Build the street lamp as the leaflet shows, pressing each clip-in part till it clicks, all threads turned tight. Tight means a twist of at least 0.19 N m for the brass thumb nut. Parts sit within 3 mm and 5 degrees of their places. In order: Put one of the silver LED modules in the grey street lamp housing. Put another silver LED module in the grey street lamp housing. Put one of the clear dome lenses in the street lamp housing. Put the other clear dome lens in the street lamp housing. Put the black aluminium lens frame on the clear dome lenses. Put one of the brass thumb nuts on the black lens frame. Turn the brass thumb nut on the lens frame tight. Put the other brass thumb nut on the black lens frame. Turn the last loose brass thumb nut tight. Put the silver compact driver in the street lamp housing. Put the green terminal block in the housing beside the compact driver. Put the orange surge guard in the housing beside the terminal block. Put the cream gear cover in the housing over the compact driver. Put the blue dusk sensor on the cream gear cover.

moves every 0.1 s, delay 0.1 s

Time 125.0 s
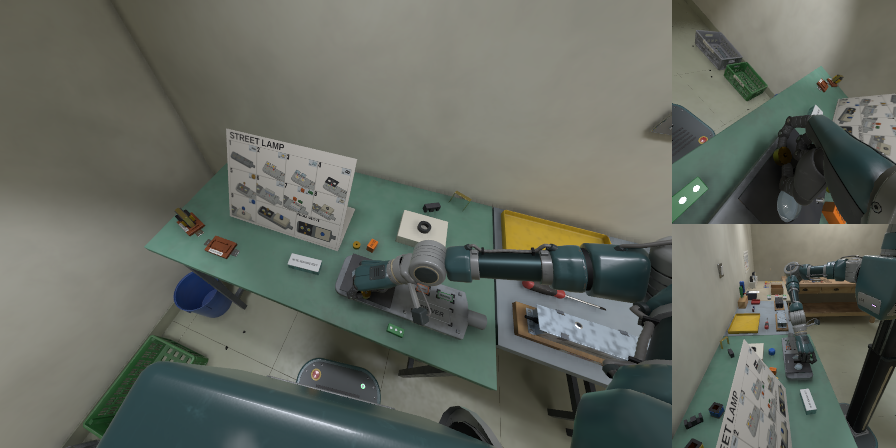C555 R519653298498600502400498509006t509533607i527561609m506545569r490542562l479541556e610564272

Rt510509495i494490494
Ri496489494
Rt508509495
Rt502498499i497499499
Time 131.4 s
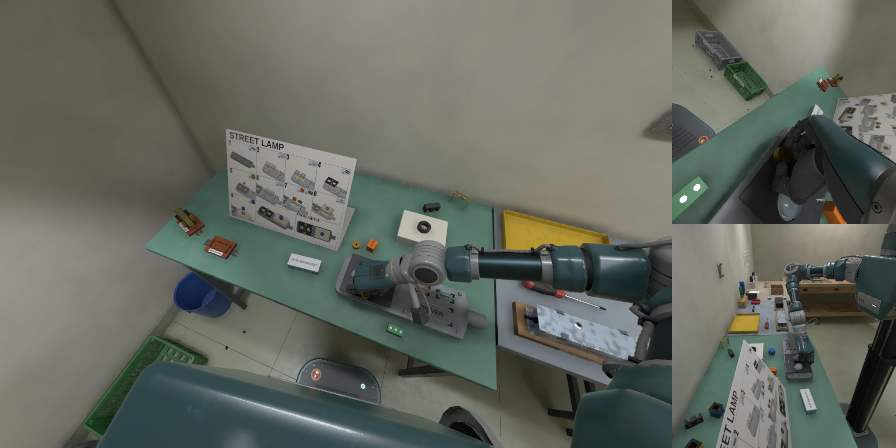C555 R519653298498600502400498509010t517530607i518564609m506545569r490542562l479541556e610564272

Rt498497499i501504499
Rt494499500i505502500
Rt490501500i510499500
Rt488503500i512496500
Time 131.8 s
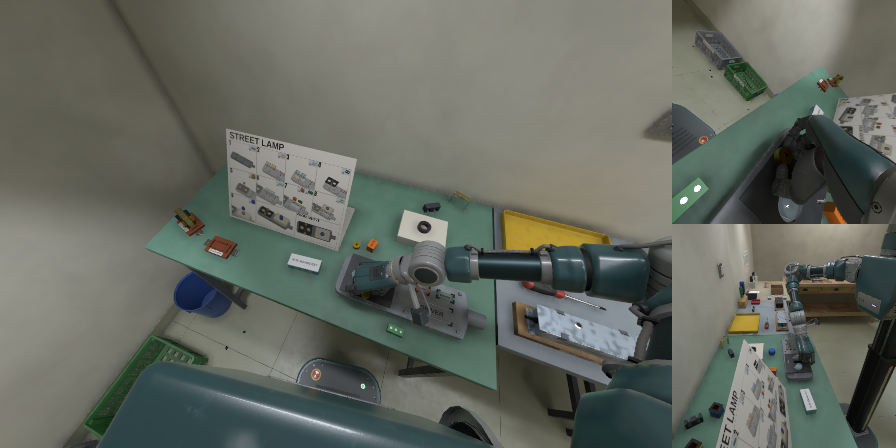C555 R519654297498600502400498509015t514527607i521568608m506545569r490542562l479541556e610564273

Rt491504500i508495500
Rt498507500i501492499
Rt505510498i495489497
Rt508512497i493488495
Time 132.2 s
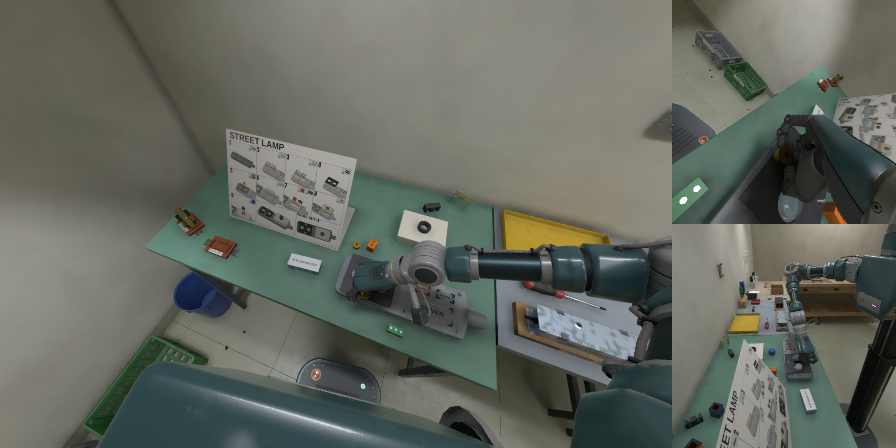C555 R519654297498600502400498509006t504532607i530561608m506545569r490542562l479541556e610564273

R499500499t509508497
Ri494491495
Rt509507496
Rt509508496i493491494
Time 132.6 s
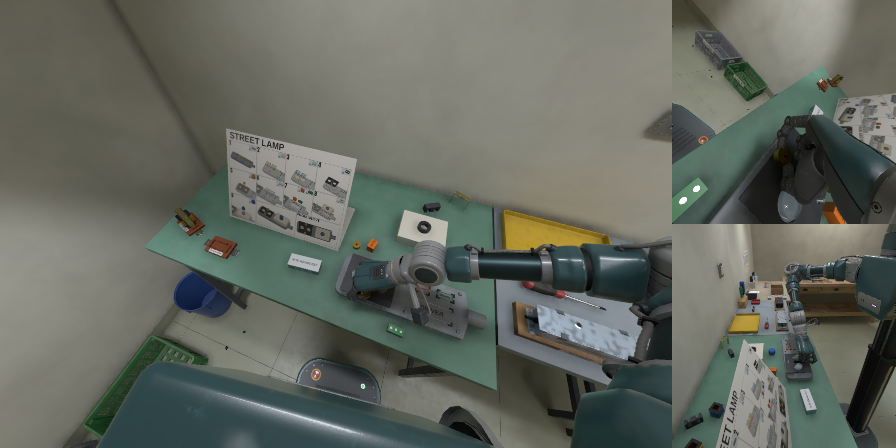C555 R519653297498600502400498509005t507533607i528560609m506545569r490542562l479541556e610564272

Rt509508495i493491494
Rt510508495
Rt509509495i495489494
Rt509509495
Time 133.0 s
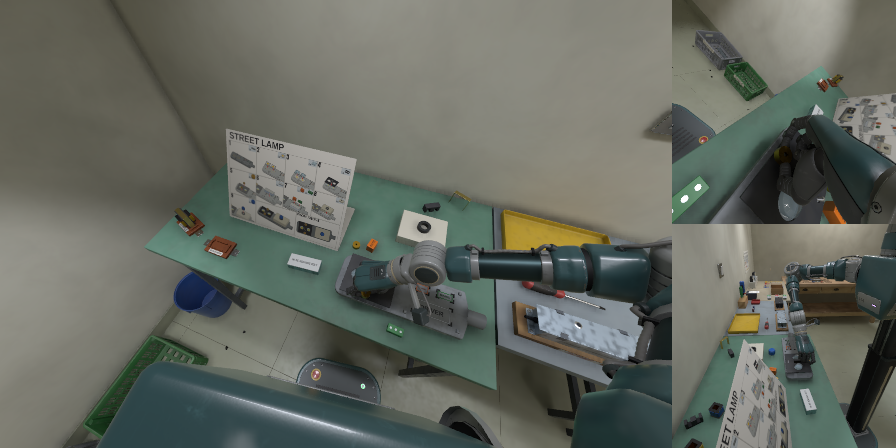C555 R519653297498600502400498509008t512532607i522564610m506545569r490542562l479541556e610564272

Ri498488494
Rt502498499i498500499
Rt501497499i500503499
Rt500497499i501504499
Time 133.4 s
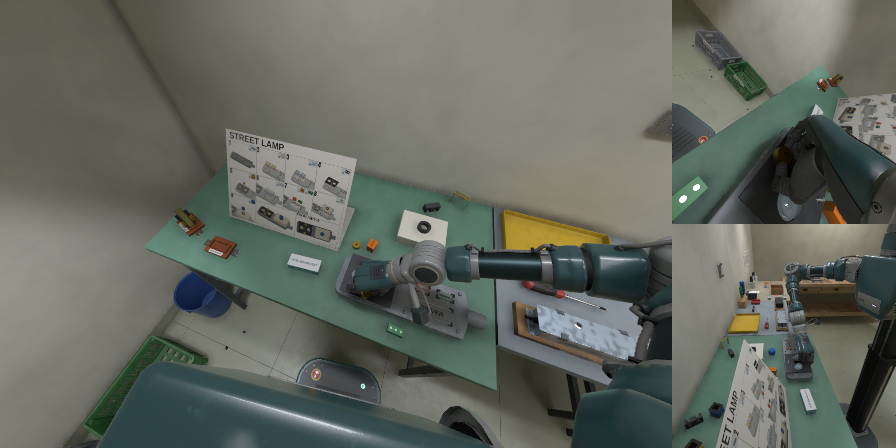C555 R519654297498600502400498509011t517529607i517565609m506545569r490542562l479541556e610564272

Rt497498500i504503500
Rt492500500i508500500
Rt488502500i511497500
Rt489503500i510495500
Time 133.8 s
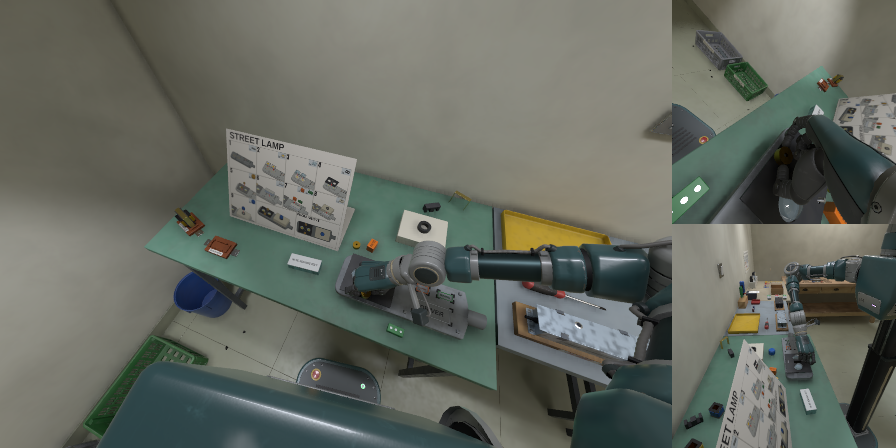C555 R519654297498600502400498509015t512527607i524568609m506545569r490542562l479541556e610564272

Rt495506499i504494499
Rt502509499i497491498
Rt507513497i493488495
Rt509509498
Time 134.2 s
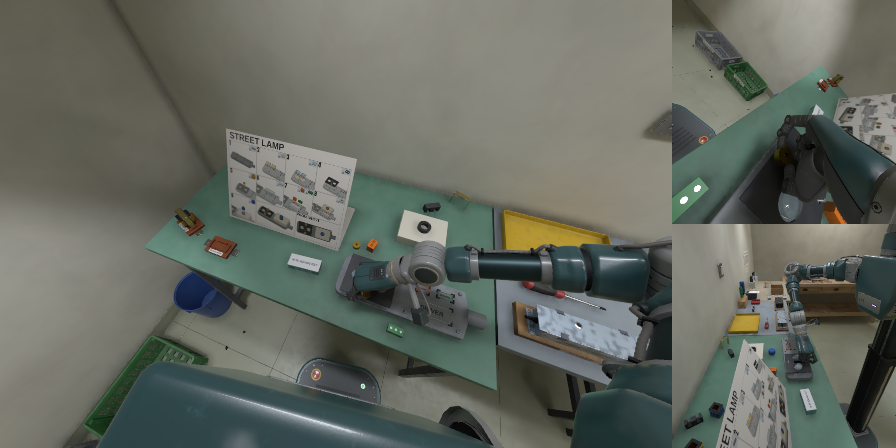C555 R519654297498600502400498509005t505533606i529561608m506545569r490542562l479541556e610564272

hold
Rt509507497i494491495
Rt509508496
Rt509508496
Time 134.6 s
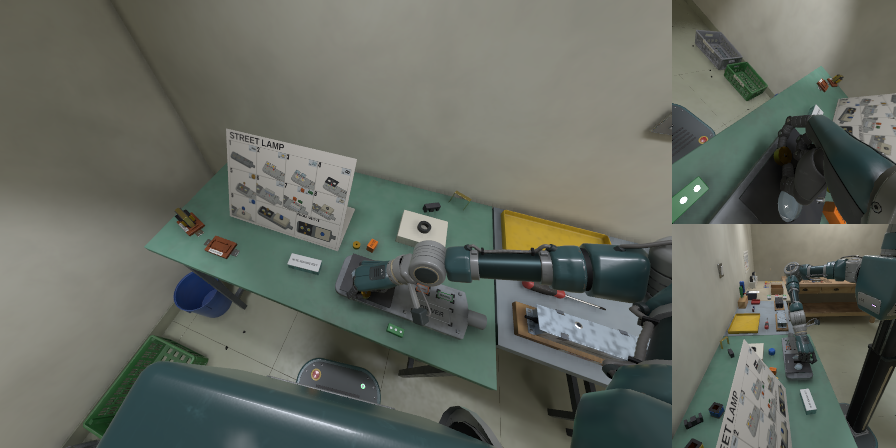C555 R519653297498600502400498509006t508533607i527561609m506545569r490542562l479541556e610564273

Rt510508495i495490494
Ri495490494
Rt509509495i494489494
Rt508510495
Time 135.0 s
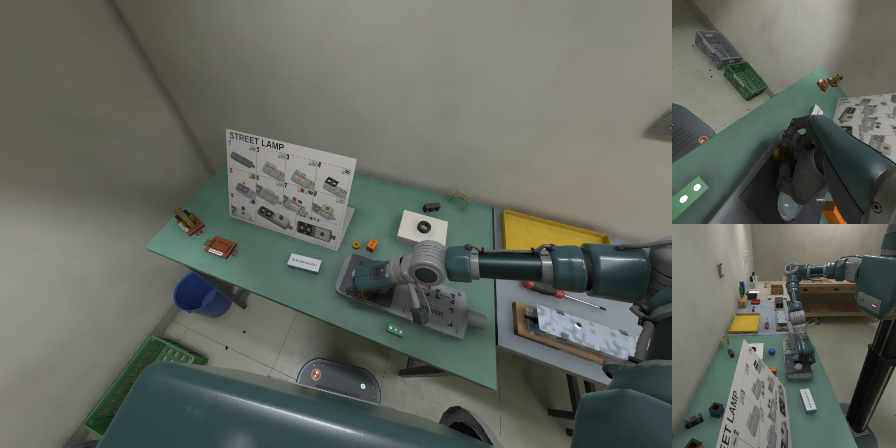C555 R519653297498600502400498509008t513531607i522564609m506545569r490542562l479541556e610564272

Rt504498499i497499499
Rt502498499i500502499
Rt500497499i500504499
Rt498498500i502503500
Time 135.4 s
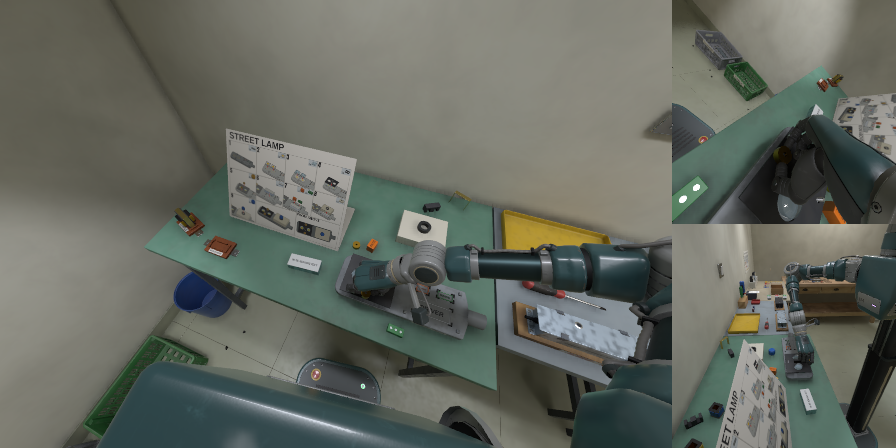C555 R519654297498600502400498509012t517528607i518566609m506545569r490542562l479541556e610564272

Rt494499500i507501500
Rt490501500i511498500
Rt488503500i511495500
Rt492504500i506494500
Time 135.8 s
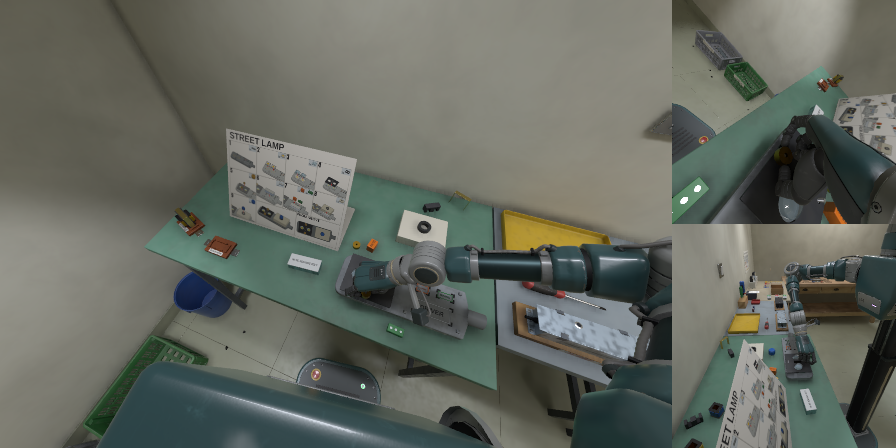C555 R519654297498600502400498509014t509527607i526567608m506545569r490542562l479541556e610564273

Rt499508499i500492498
Rt506511497i495489496
Rt508512496i493488495
Rt509508498i494491496
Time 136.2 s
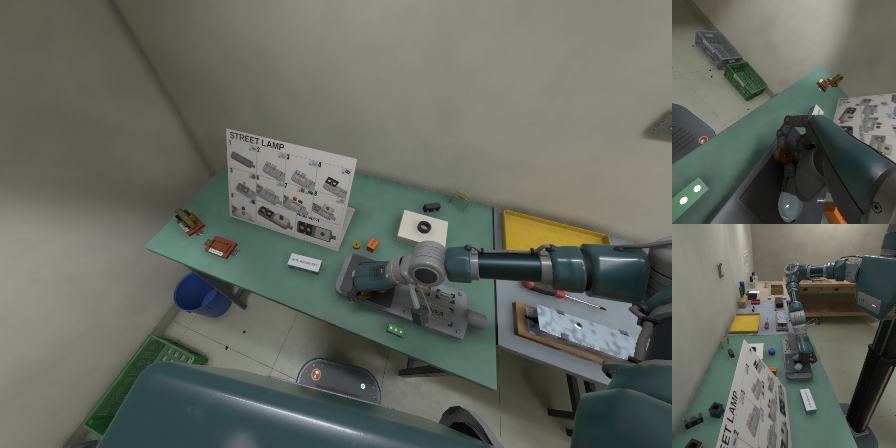C555 R519654297498600502400498509004t505534606i530560608m506545569r490542562l479541556e610564272

hold
Rt510507497i494491495
Rt509508495i493491494
Rt510508495
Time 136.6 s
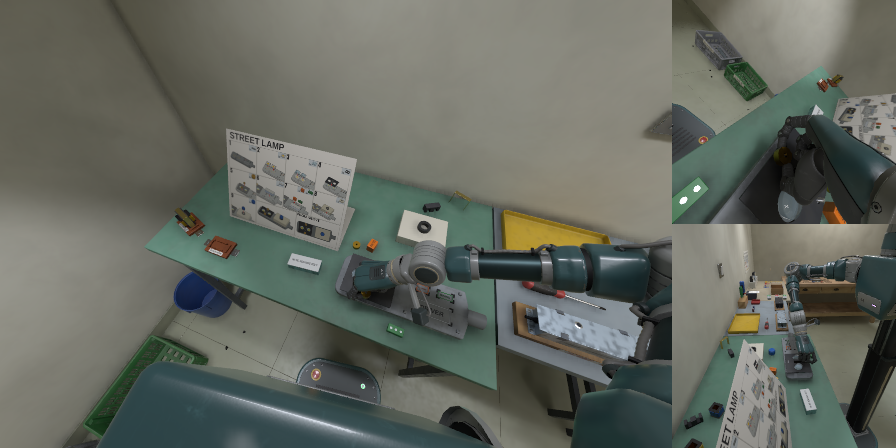C555 R519653297498600502400498509006t508533608i528561609m506545569r490542562l479541556e610564272

Rt510509495i494490494
Ri496489494
Rt509509495i497488494
Rt507510494
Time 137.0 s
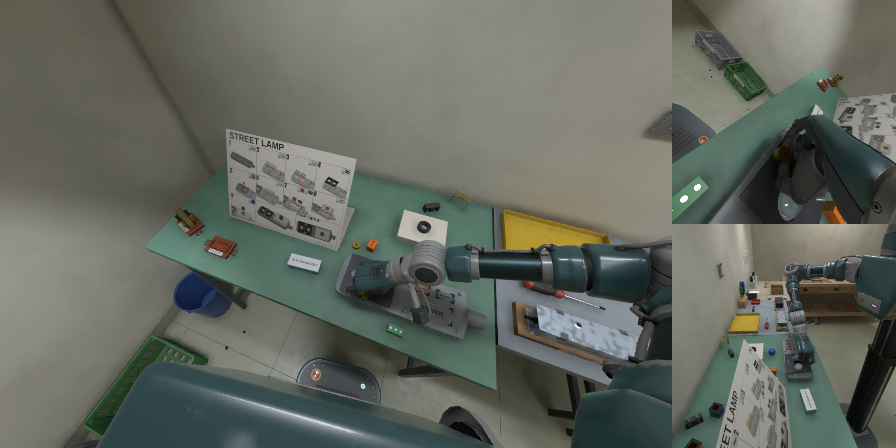C555 R519653298498600502400498509009t514531608i520564610m506545569r490542562l479541556e610564272

Rt502498499i498500499
Rt500497499i499504499
Ri500504499
Rt496498500i505502500
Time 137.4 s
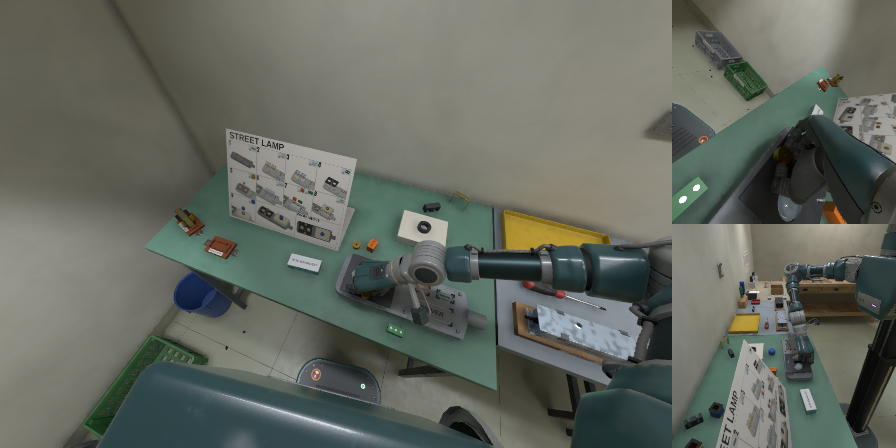C555 R519654297498600502400498509013t516528607i517566609m506545569r490542562l479541556e610564272

Rt491500500i509499500
Rt488502500i512496500
Rt490504500i509495500
Rt496506499i503493499
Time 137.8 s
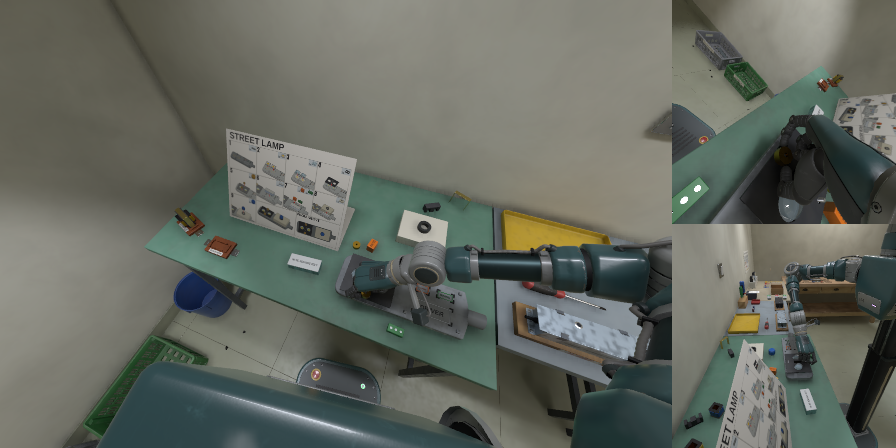C555 R519654297498600502400498509013t506528607i528565609m506545569r490542562l479541556e610564272

Rt504510498i497490497
Rt508513497i493488495
Rt509509498
hold
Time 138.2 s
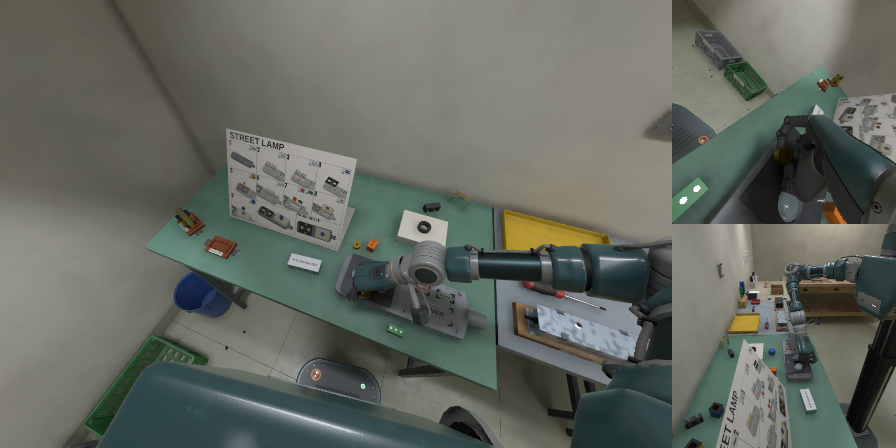C555 R519653297498600502400498509004t505534607i529560609m506545569r490542562l479541556e610564272

Rt509507497i493491495
Rt509508496i493491494
Rt510508495
Rt510509495i495490494
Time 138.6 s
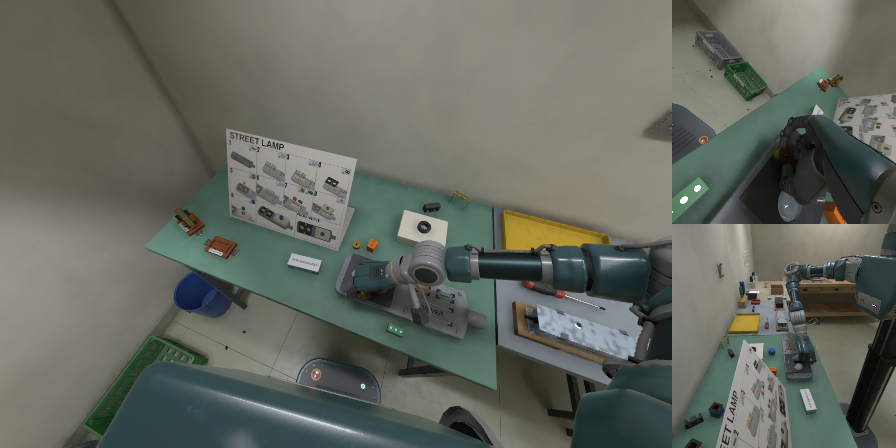C555 R519653297498600502400498509007t508532608i525563609m506545569r490542562l479541556e610564273

Rt510509495i495489494
hold
Rt508510494i498488494
Rt502499499i498499499
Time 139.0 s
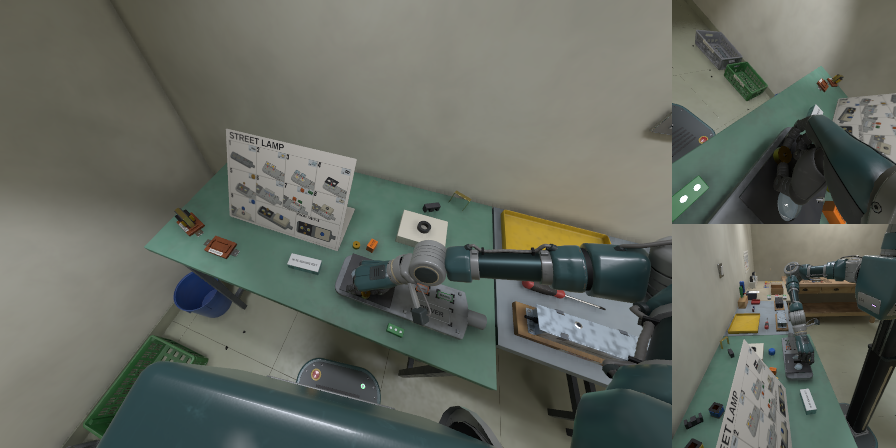C555 R519653298498600502400498509010t515530608i519564609m506545569r490542562l479541556e610564272

Rt501498499i499502499
Rt500497499i500504499
Rt497498499i503503499
Rt493499500i508500500
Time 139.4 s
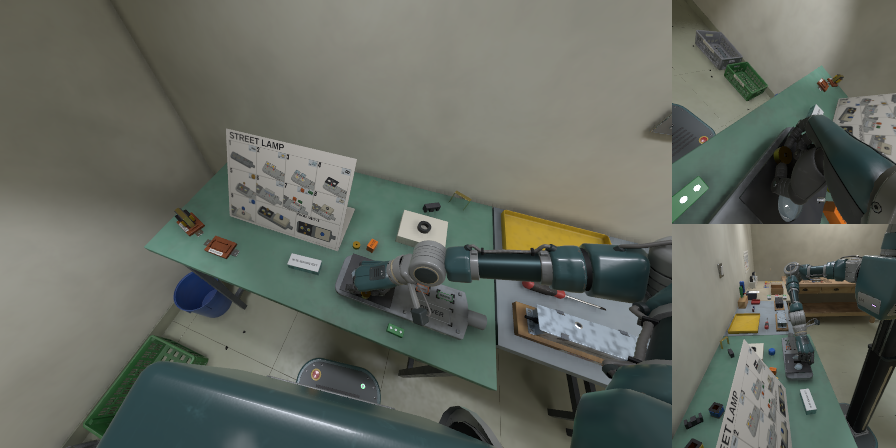C555 R519654297498600502400498509014t517527607i517567608m506545569r490542562l479541556e610564272

Rt488502500i511497500
Rt488503500i511495500
Rt493505500i505494500
Rt501508499i499492498
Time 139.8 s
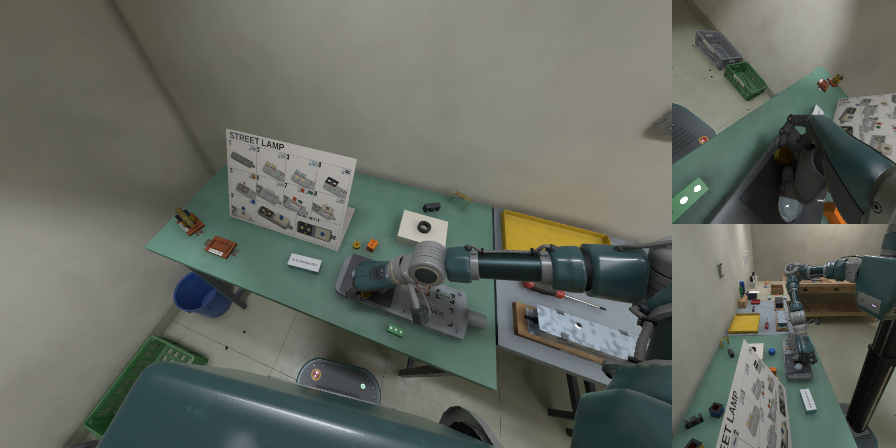C555 R519654297498600502400498509011t504529607i530564608m506545569r490542562l479541556e610564272

Rt507512497i494489496
Rt508512497i493488495
R499500499t509508498i494490496
Rt509507497i494491495
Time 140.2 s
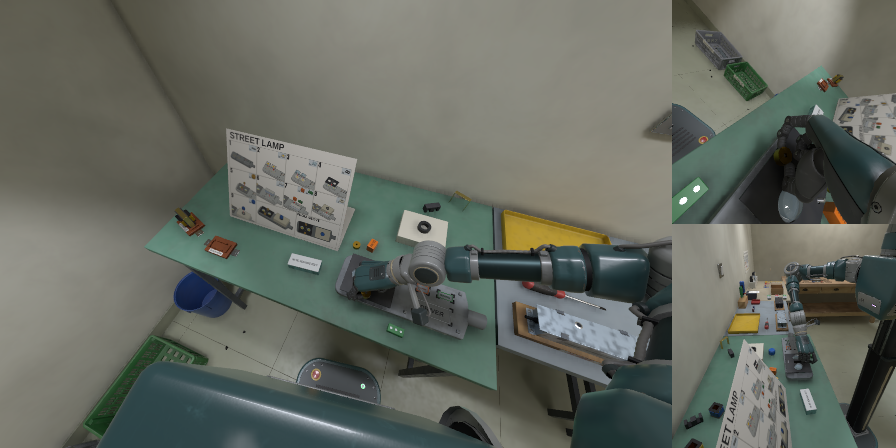C555 R519653297498600502400498509003t505535607i529560609m506545569r490542562l479541556e610564272

Rt510507496i494491494
Rt510507496i494491494
Rt510508495i494490494
Rt511508495i495490494
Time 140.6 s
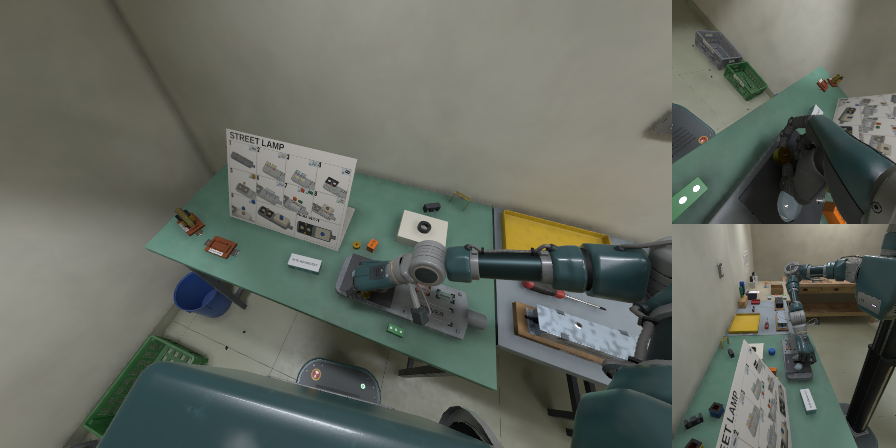C555 R519653298498600502400498509006t508533607i525563609m506545569r490542562l479541556e610564272

Ri496489494
Rt509509494i497488494
hold
Rt502498499i499501499
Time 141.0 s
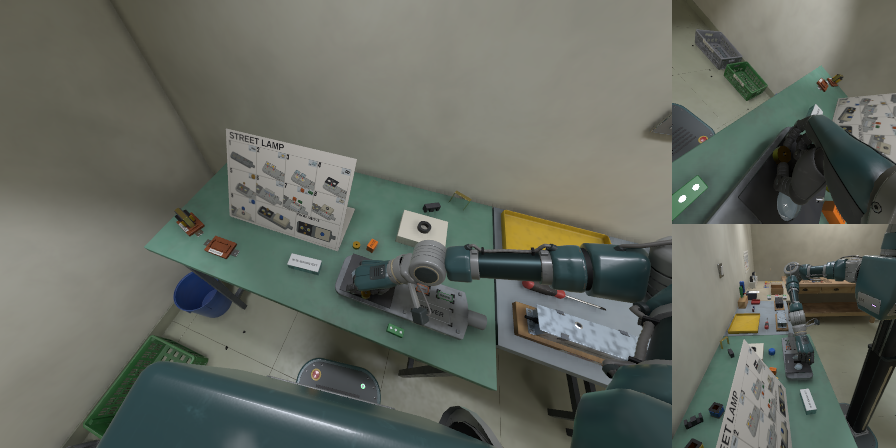C555 R519653298499600502400498509009t516531607i518564609m506545569r490542562l479541556e610564272

Rt501496499i500504499
Rt499496500i502504500
Rt495498500i506502500
Rt490501500i510498500
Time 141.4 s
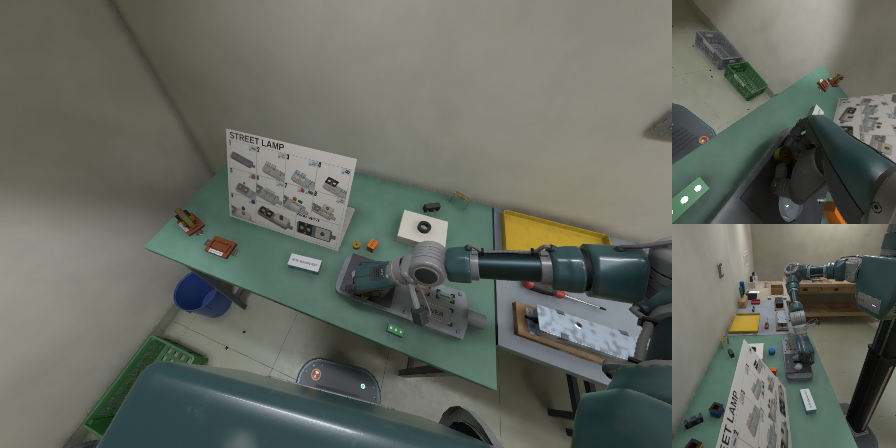C555 R519654297498600502400498509015t516527607i519568609m506545569r490542562l479541556e610564272

Rt487503500i511495500
Rt491504500i508494500
Rt498507500i501493499
Rt505511498i495490496
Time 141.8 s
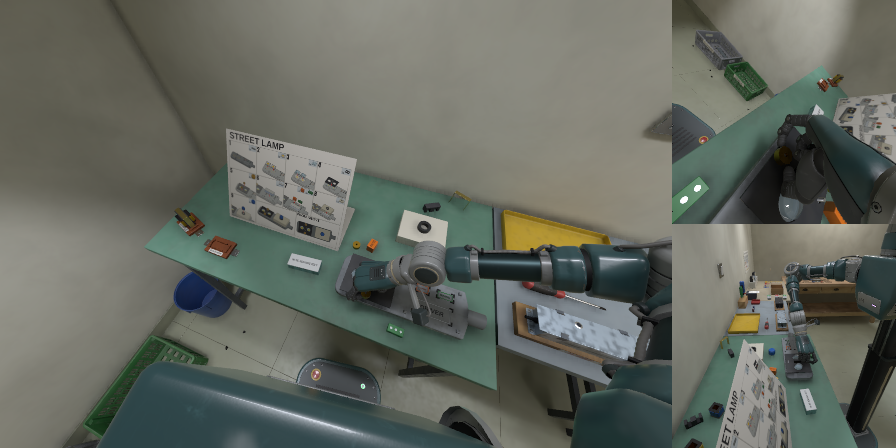C555 R519654297498600502400498509010t504530607i531563609m506545569r490542562l479541556e610564272

Rt508513497i493488495
Rt509508497i494490495
hold
Rt509507496i493490494
